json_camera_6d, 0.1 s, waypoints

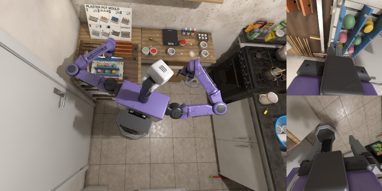R 332 -151 1082, -9 27 96, 93 36 -1, 94. L -325 -345 1183, -35 25 90, 0 96 -27, 5. Base. Camera 1193, 10 -27 -96
{"right": {"position": [0.332, -0.151, 1.082], "rotation": [0.345, -0.894, 0.284, 0.934, 0.358, -0.008], "gripper": 0.094}, "left": {"position": [-0.325, -0.345, 1.183], "rotation": [0.938, 0.094, 0.335, -0.001, 0.963, -0.268], "gripper": 0.005}, "base": [0.000, 0.000, 0.000]}

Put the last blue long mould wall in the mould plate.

{"right": {"position": [0.331, -0.151, 1.081], "rotation": [0.346, -0.895, 0.282, 0.933, 0.359, -0.007], "gripper": 0.094}, "left": {"position": [-0.325, -0.331, 1.214], "rotation": [0.943, 0.094, 0.320, -0.004, 0.962, -0.271], "gripper": 0.000}, "base": [0.000, 0.000, 0.000]}
